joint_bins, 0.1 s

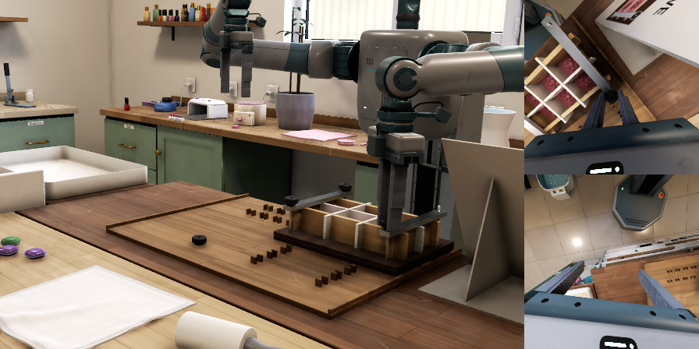R joints 91 46 -60 123 -72 115 -98, 468 -231 274, 0 0 -100, 0 100 0, 128. L joints 109 76 -113 100 -86 85 -169, 524 551 105, 0 0 -100, 20 98 0, 28. Torso joints 706. Base. Camera 1249 1431 425, -46 -87 -21, -89 46 3

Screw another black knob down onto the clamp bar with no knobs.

128 128 128 128 128 128 128 255 128 128 128 127 128 128 127 84 128 128 128 128
